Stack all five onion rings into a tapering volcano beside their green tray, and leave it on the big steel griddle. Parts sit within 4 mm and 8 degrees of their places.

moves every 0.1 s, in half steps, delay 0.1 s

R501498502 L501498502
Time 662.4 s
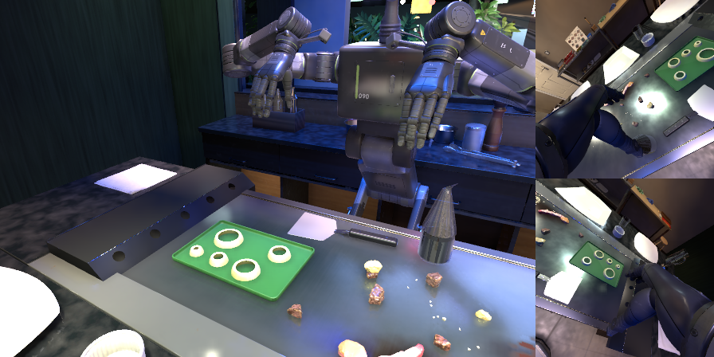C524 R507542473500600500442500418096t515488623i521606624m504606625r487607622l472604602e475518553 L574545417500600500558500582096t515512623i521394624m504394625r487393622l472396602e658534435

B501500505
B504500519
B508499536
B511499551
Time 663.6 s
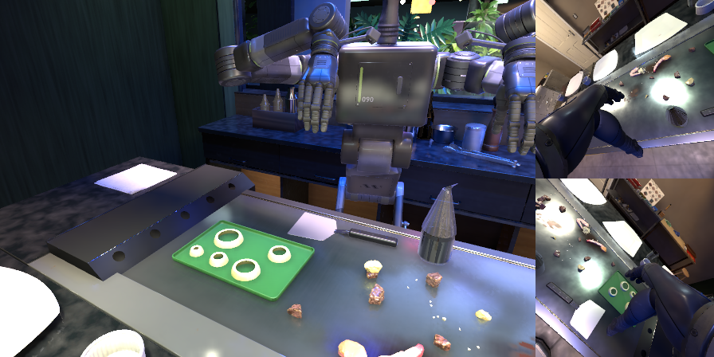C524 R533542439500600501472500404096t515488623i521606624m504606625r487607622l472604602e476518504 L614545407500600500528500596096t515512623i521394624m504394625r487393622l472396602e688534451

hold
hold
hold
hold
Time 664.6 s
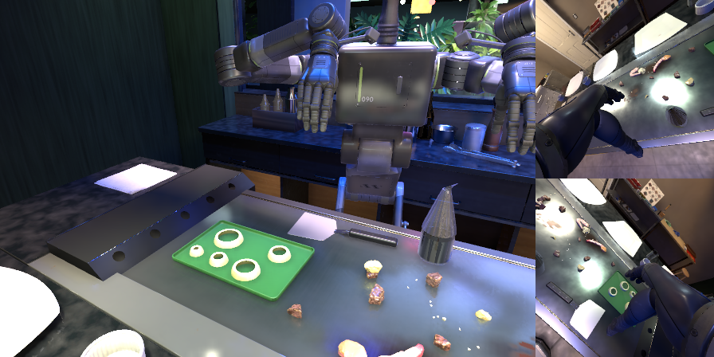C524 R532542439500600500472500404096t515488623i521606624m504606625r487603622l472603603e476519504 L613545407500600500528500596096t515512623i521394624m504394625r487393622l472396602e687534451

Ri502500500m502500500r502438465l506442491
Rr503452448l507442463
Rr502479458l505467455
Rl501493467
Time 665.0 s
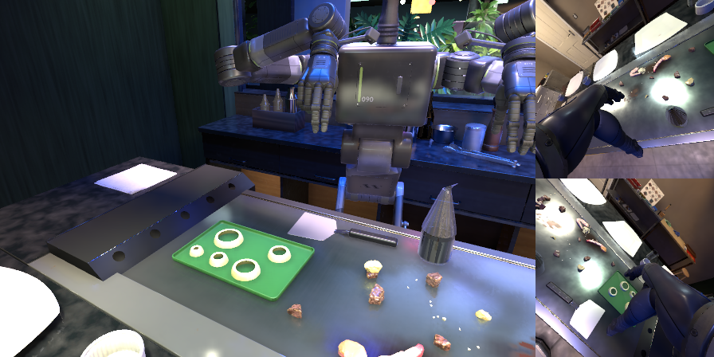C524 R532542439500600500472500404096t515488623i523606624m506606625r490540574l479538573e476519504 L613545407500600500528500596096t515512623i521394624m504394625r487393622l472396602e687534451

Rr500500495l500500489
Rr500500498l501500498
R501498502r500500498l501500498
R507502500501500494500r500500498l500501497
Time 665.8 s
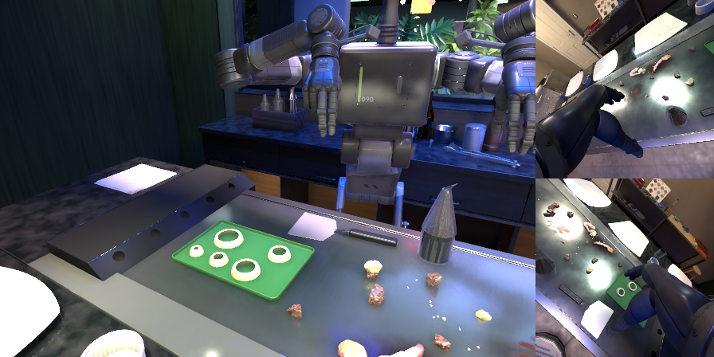C524 R538544438514599504473508404096t515488623i523606624m506606625r490540567l479539560e477522503 L613545407500600500528500596096t515512623i521394624m504394625r487393622l472396602e687534451

R557508490510498453500
R565504490513498446500e506534491
R569496489516500437500e505538494
R571484485517504428500e509546491
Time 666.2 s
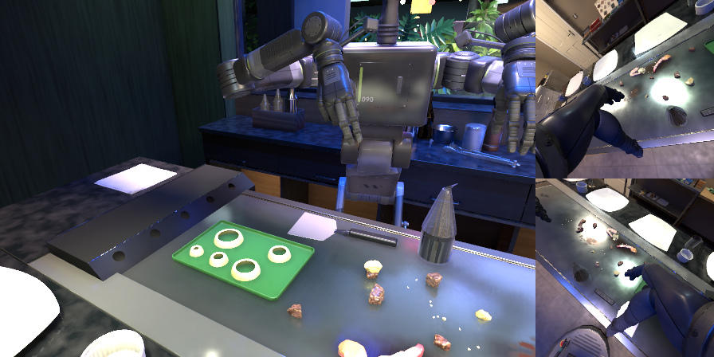C524 R553545436550585514481526405096t515488623i523606624m506606625r490540566l479539560e478529501 L613545407500600500528500596096t515512623i521394624m504394625r487393622l472396602e687534451

R569472482520508419500e510554493
R561458475525512412500e511560495
R545442463529518404500e515564497
R521432450533524396500e517572500
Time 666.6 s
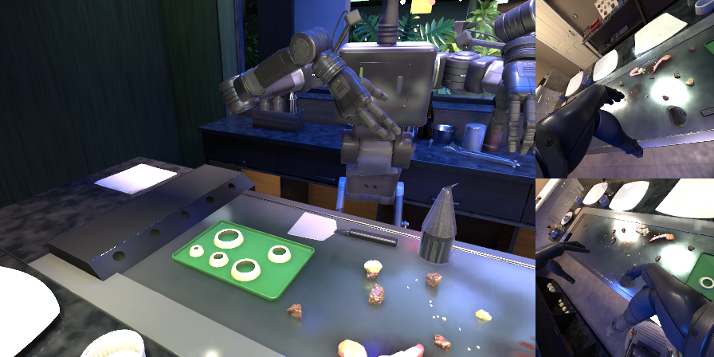C524 R568535430592535519498551414096t515488623i523606624m506606625r490540566l479539560e481541500 L613545407500600500528500596096t515512623i521394624m504394625r487393622l472396602e687534451

R488426437539528390500e518576504
R451432419544534384500e521580509
R406448402548540379500e525582514
R375476400544542381500e527582520
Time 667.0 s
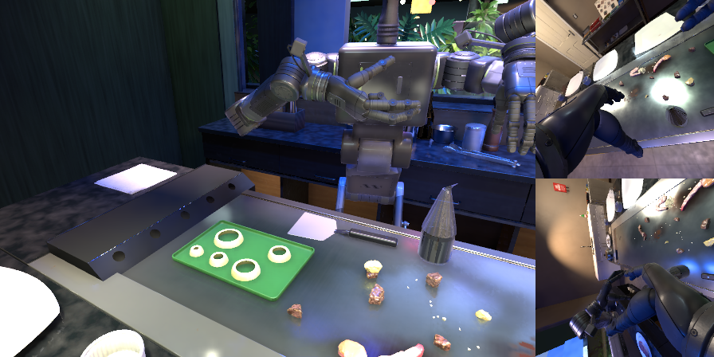C524 R559517412588453493529565430096t515488623i523606624m506606625r490540566l479539560e485557501 L613545407500600500528500596096t515512623i521394624m504394625r487393622l472396602e687533451

R373508414537542391500e531584522
R392534437527542411500e534580522
R407558454523546426500e537576527
R407586461529550432500e541574532
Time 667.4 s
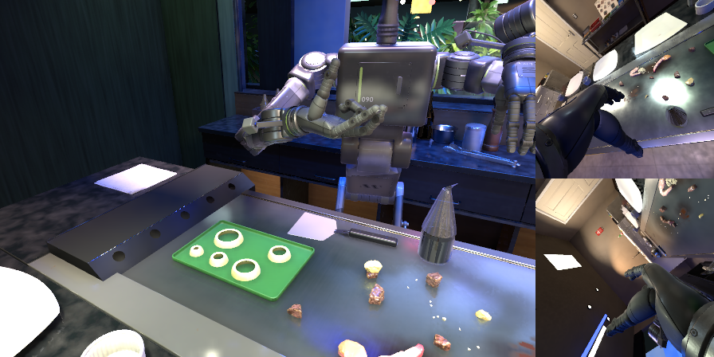C524 R532522395532415458549553431096t515488623i523606624m506606625r490540566l479539560e492573506 L613545407500600500528500596096t515512623i521394624m504394625r487393622l472396602e687534451

R406612472536550434500e540570535
R405614485542544432500e534558532
R406582500542534422500e520536525
R412538515533528409500e506514515
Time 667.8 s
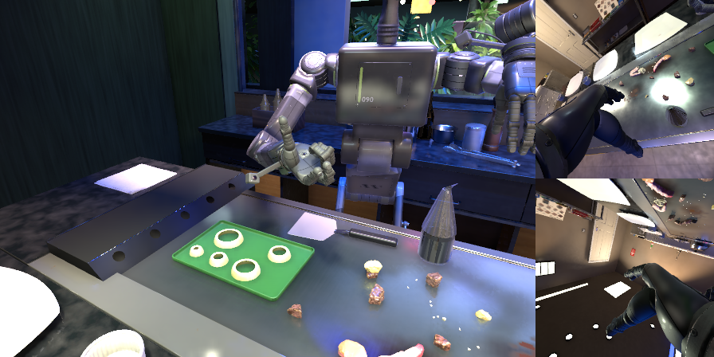C524 R510545389474431433553548430096t515488623i523606624m506606625r490540566l479539560e498585513 L613545407500600500528500596096t515512623i521394624m504394625r487393622l472396602e687534451

R422522525528524403500
R435522533527522401500e495500506
R452530540524520404500e491498504
R468536548523522406500e492498506
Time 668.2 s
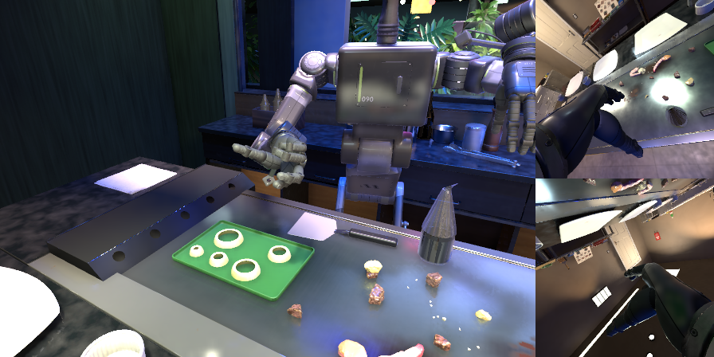C524 R494553395430482431566518427096t515488623i523606624m506606625r490540566l479539560e497585515 L613545407500600500528500596096t515512623i521394624m504394625r487393622l472396602e687534451

R482542553524522411500e494500505
R491546559525524412500e492496506
R490562554531522418500e483490507
R479574543536518427500e469478508
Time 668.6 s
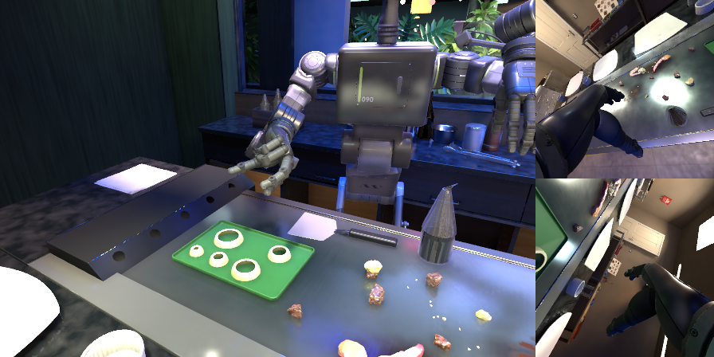C524 R491566407427542446557493418096t515488623i523606624m506606625r490540566l479539560e494584517 L613545407500600500528500596096t515512623i521394624m504394625r487393622l472396602e687533451

R467578529536512441500e460472509
R459568525533510451500e460468509
R461556528530510453500e461468511
R465544533529512454500e464468512
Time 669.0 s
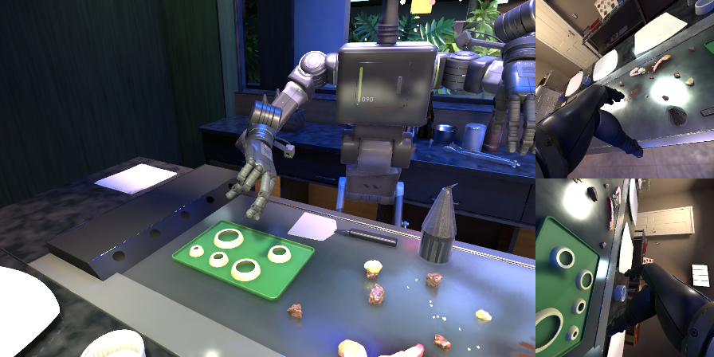C524 R484583414448578467547494412096t515488623i523606624m506606625r490540566l479539560e486578519 L613545407500600500528500596096t515512623i521394624m504394625r487393622l472396602e687534451

R469534535525512457500e467470512
R470524534522514459500e472472513
R475516533517514463500e475474513
R478508531517512465500e477476512
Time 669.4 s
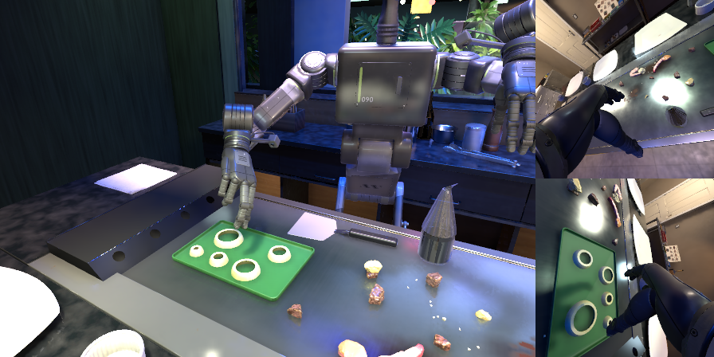C524 R479590421472595485537497407096t515488623i523606624m506606625r490540566l479539560e480572522 L613545407500600500528500596096t515512623i521394624m504394625r487393622l472396602e687533451

R481504529515510469500e480478510
R484500526513510473500e484482509
R487496522511510477500e486484508
R490494520507508480500e488486507
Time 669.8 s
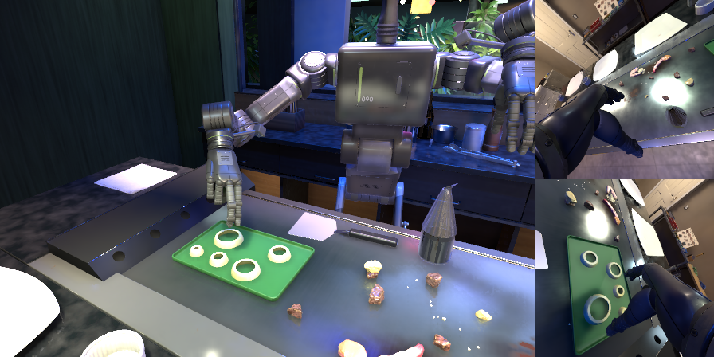C524 R476591427491599496530499404096t515488623i523606624m506606625r490540566l479539560e476568524 L613545407500600500528500596096t515512623i521394624m504394625r487393622l472396602e687534451

R492494516505506484500e492490506
R494496512505506489500e495492504
R496498508502504493500
hold
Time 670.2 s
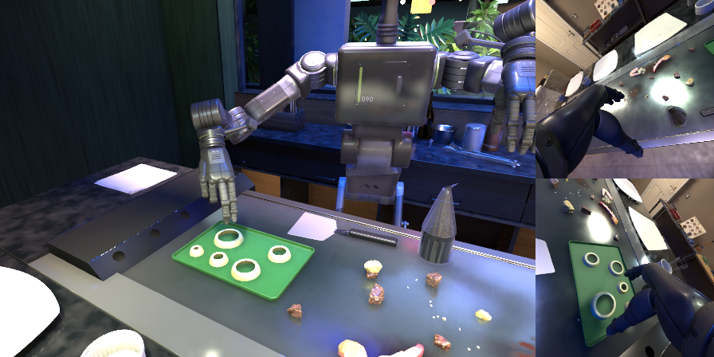C524 R475590429500600500526500403096t515488623i523606624m506606625r490540566l479539560e474566525 L613545407500600500528500596096t515512623i521394624m504394625r487393622l472396602e687534451

hold
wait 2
R502496503
R502494503
R502494503
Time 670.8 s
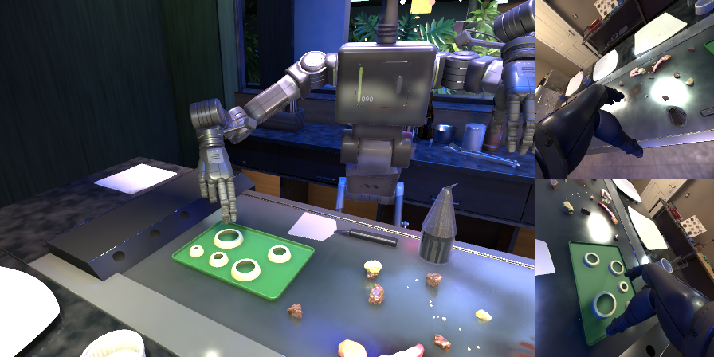C524 R475590430500600500525500403096t515488623i523606624m506606625r490540566l479539560e474566525 L613545407500600500528500596096t515512623i521394624m504394625r487393622l472396602e687534451

hold
hold
hold
R501510502t500505501i500492501m500494500
R502522503t500511501m500489500
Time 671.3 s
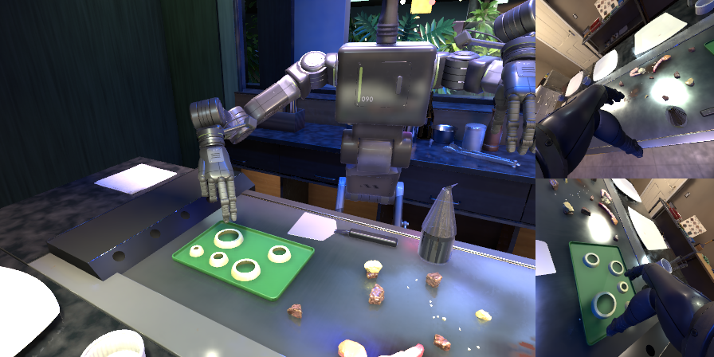C524 R475590430500600500525500403096t515489623i523603625m506605625r490540566l479539560e474567525 L613545407500600500528500596096t515512623i521394624m504394625r487393622l472396602e687534451

R502536503t500508501i501493501m500490500
R503544500t500506500i501496500m500495500
R501546502t500503501i500497500r500501499
R501540502t500506501i500496500m500498500r500500498l500501498
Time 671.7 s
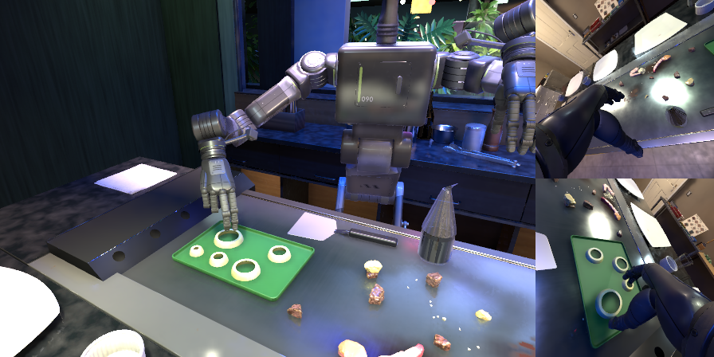C524 R475599430500600500526500403082t515499624i524595626m506596625r490540566l479539560e476570527 L613545407500600500528500596096t515512623i521394624m504394625r487393622l472396602e687534451

R501528502t500501500i499500500m500499500r500501500l501500500
R503518500t500499499i500501500r500500501l500500501
hold
hold
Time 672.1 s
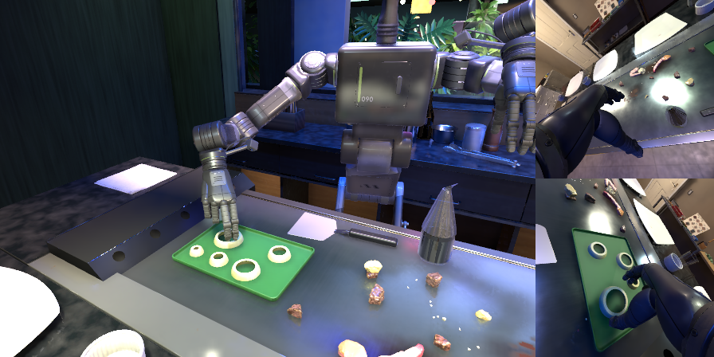C524 R475604430500600500526500403080t515499624i524595626m506595625r490540566l479539560e477572528 L613545407500600500528500596096t515512623i521394624m504394625r487393622l472396602e687534451

hold
R500498503
R500502503
R501506504
R501510504
R501510504
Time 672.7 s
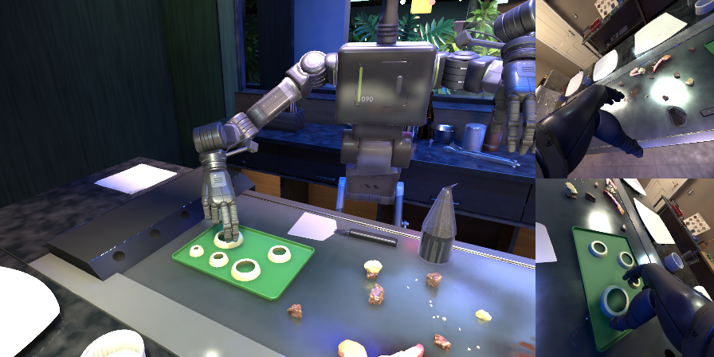C524 R475605430500600500526500403081t515499624i524595626m506595625r490540566l478539560e477572528 L613545407500600500528500596096t515512623i521394624m504394625r487393622l472396602e687534451

R500508503
R501508502
R501510502
R501510502
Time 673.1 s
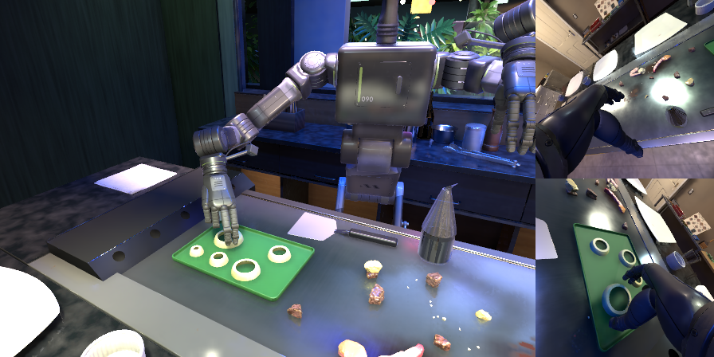C524 R475608430500600500525500403081t515499624i524595626m506595625r490540566l478539560e477573529 L613545407500600500528500596096t515512623i521394624m504394625r487393622l472396602e687534451

R501510502
R501508502
R501508502
R501508502
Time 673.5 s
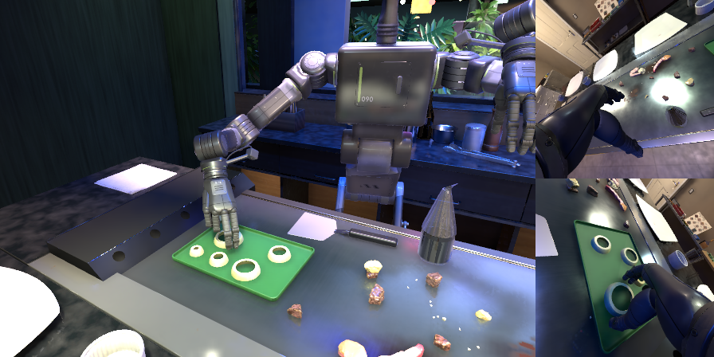C524 R475610430500600500525500403081t515499624i524595626m506595625r490540566l478539560e478574529 L613545407500600500528500596096t515512623i521394624m504394625r487393622l472396602e687534451

R501510502
R501498502
hold
hold
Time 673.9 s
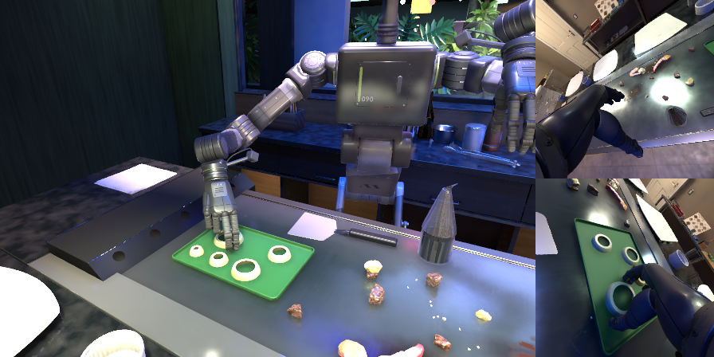C524 R475611431500600499526499403081t515499624i524595626m506595625r490540566l478539560e478574529 L613545407500600500528500596096t515512623i521394624m504394625r487393622l472396602e687534451

hold
hold
Rm500501500
hold
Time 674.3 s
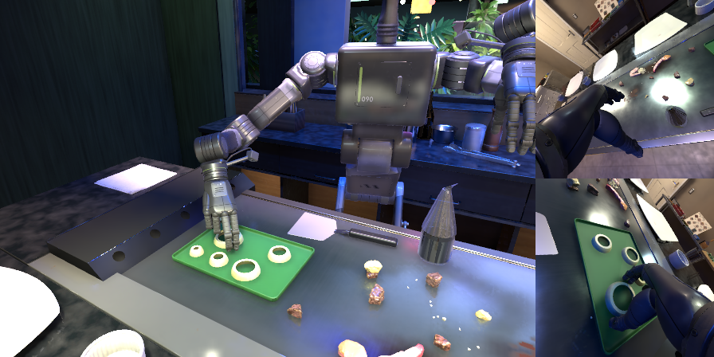C524 R475611430500600500525500403081t515499624i524595626m506595625r490540566l478539560e478574529 L613545407500600500528500596096t515512623i521394624m504394625r487393622l472396602e687534451

R501496502
R501494502t500503500i500499500m500499500
Rt500509500i500494500m500493500
Rt500513500i500489500m500488500
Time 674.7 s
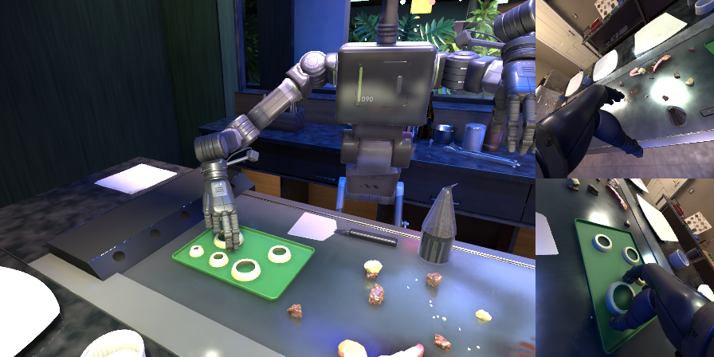C524 R475611430500600500525500403079t515500624i524594626m506594625r490540566l478539560e478574529 L613545407500600500528500596096t515512623i521394624m504394625r487393622l472396602e687534451

Rt500506500i500489500m500488500
Rt500505500i500496500m500495500
Rt500504500i500501500m501500500r500500499l501500499
Rt500509500i500501500m500500499r500500497l501500498
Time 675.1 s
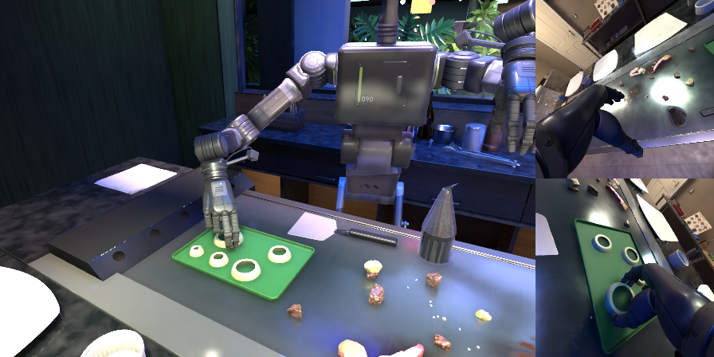C524 R475611430500600500525500403063t515507624i524585626m506585625r490540566l478539560e478574529 L613545407500600500528500596096t515512623i521394624m504394625r487393622l472396602e687534451

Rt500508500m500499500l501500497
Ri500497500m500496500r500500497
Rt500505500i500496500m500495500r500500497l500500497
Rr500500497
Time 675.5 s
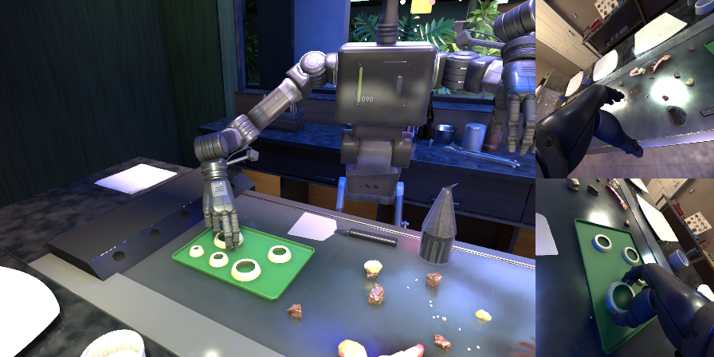C524 R475611430500600500525500403062t515510624i524587625m506587625r490540563l479539557e478574529 L613545407500600500528500596096t515512623i521394624m504394625r487393622l472396602e687534451

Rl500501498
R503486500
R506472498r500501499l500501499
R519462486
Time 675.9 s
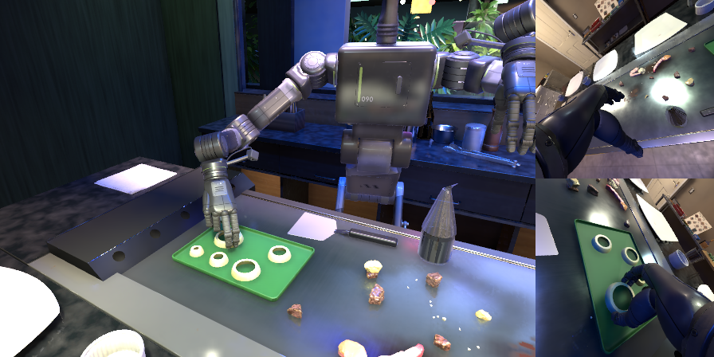C524 R475609430500600500525500403061t515509624i524586625m506586626r490540561l479540555e477573528 L613545407500600500528500596096t515512623i521394624m504394625r487393622l472396602e687534451

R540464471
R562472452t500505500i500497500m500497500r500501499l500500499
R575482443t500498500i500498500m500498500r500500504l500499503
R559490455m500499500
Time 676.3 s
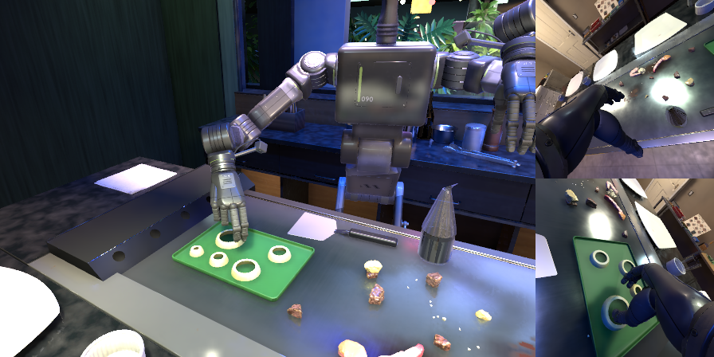C524 R485603423500600500526500403051t515516624i524582625m506582625r490541560l478540554e482572519 L613545407500600500528500596096t515512623i521394624m504394625r487393622l472396602e687534451

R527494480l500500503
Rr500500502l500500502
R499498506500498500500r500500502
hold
